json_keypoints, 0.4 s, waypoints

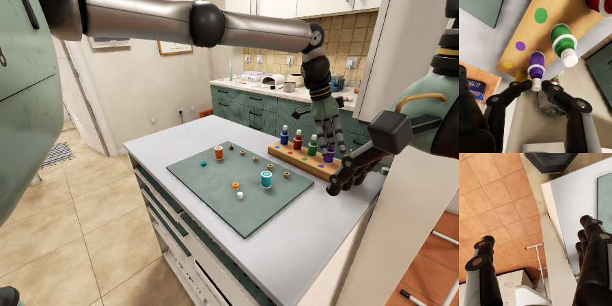R 447 -191 244, 0 0 -100, 0 100 0, 126, tips 0 -75 145, 23 74 147, 0 74 147, -23 74 147. L 758 145 115, 23 -26 -94, 71 71 -2, 11, tips 0 17 145, 23 -99 132, 0 -12 146, -23 -98 132. Base. Camera 211 -253 422, 36 79 -49, 90 -44 -5
{"right": {"points": [446.8, -191.0, 364.2, 446.5, -264.0, 244.2, 446.6, -117.9, 244.3], "thumb": [0.0, -75.3, 145.1], "index": [23.0, 73.6, 146.7], "middle": [0.0, 73.6, 146.7], "ring": [-23.0, 73.6, 146.7]}, "left": {"points": [730.7, 176.4, 227.7, 769.0, 156.1, 114.8, 747.1, 134.4, 115.5], "thumb": [0.0, 17.0, 144.5], "index": [23.0, -98.6, 132.5], "middle": [0.0, -11.6, 145.9], "ring": [-23.0, -98.4, 132.3]}, "base": [0.0, 0.0, 0.000]}

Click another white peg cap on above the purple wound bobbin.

{"right": {"points": [446.2, -190.1, 364.5, 446.1, -263.1, 244.5, 446.2, -117.0, 244.5]}, "left": {"points": [730.4, 177.2, 230.3, 764.8, 152.0, 117.7, 750.5, 138.0, 118.2], "thumb": [0.0, 9.5, 141.9], "index": [23.0, -88.7, 139.9], "middle": [0.0, -0.1, 141.1], "ring": [-23.0, -88.2, 139.5]}, "base": [-0.2, 0.4, 0.000]}
